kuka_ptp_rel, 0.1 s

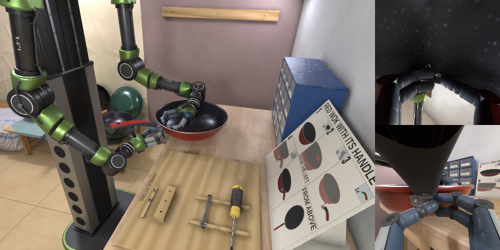R joints -15 -20 70 111 -81 -59, 328 16 940, 69 66 29, 67 -74 8, 0, tips 0 -7 130, 12 9 131, -12 2 128. L joints 1 -7 91 -109 86 -17, 331 22 954, -60 -71 -38, 78 -62 -6, 8, tips 0 13 130, 12 -13 131, -12 -11 130. Torso joints 753. Base. Camera 699 -741 1439, -29 82 -49, 94 34 2

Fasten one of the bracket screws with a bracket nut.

L: PTP_REL {A1 -0.88, A2 -0.13, A3 1.50, A4 -6.18, A5 0.48, A6 10.68}
L: GRIP(8.4)
